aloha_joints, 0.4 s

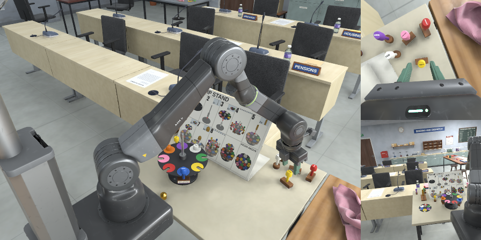R joints 23 58 69 2 39 -5, 638 -306 96, 23 -7 -97, -32 -95 0, 48. Torso joints 524. Base. Camera -223 -562 850, 59 59 -55, 70 -71 -2
[0.394, 1.017, 1.199, 0.032, 0.680, -0.088, 0.43, 0.524, 0.000, 0.000, 0.000]

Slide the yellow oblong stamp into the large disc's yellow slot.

[0.394, 1.034, 1.198, 0.033, 0.664, -0.088, 0.43, 0.524, 0.000, 0.000, 0.000]
